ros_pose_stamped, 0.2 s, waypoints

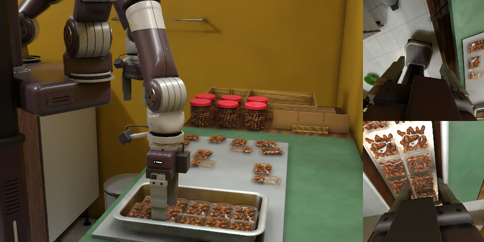R -46 -597 851, -3 -1 -100, -86 -52 3, 69. L 348 -32 919, 0 0 -100, 0 -100 0, 94. Base. Camera -606 -1205 1248, 68 68 -26, 71 -70 1
right_pose: {position: {x: -0.0457, y: -0.5966, z: 0.8509}, orientation: {x: 0.871, y: -0.491, z: -0.009, w: 0.011}}
right_gripper: {position: 0.0689}
left_pose: {position: {x: 0.3483, y: -0.0319, z: 0.9191}, orientation: {x: -1.000, y: 0.000, z: 0.001, w: 0.001}}
left_gripper: {position: 0.0940}
base: {forward: 0.0000, left: 0.0000, turn_left: 0.000}

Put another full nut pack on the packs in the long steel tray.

right_pose: {position: {x: -0.0415, y: -0.5932, z: 0.8729}, orientation: {x: 0.871, y: -0.491, z: -0.009, w: 0.011}}
right_gripper: {position: 0.0749}
left_pose: {position: {x: 0.3484, y: -0.0316, z: 0.9192}, orientation: {x: -1.000, y: 0.000, z: 0.000, w: 0.000}}
